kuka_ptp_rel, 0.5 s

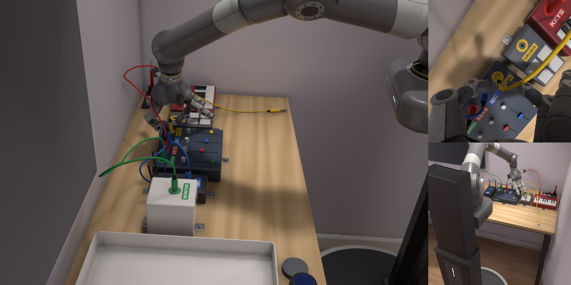R joints -26 70 -42 70 -130 -58 -41, 753 -22 874, 6 -22 -97, -74 -66 10, 28, tips 0 -27 157, 30 124 158, 0 24 160, -30 122 160. Torso joints 850. Base. Camera 436 1127 1564, 13 -83 -54, -98 -18 4

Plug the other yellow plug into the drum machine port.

PTP_REL {A1 -9.03, A2 -10.31, A3 -3.55, A4 13.06, A5 -0.97, A6 -0.93, A7 3.06}
GRIP(27.4)
SET_index({index_x 0.0, index_y 1.0, index_z -1.0})
SET_ring({ring_x 0.0, ring_y 1.2, ring_z -1.4})
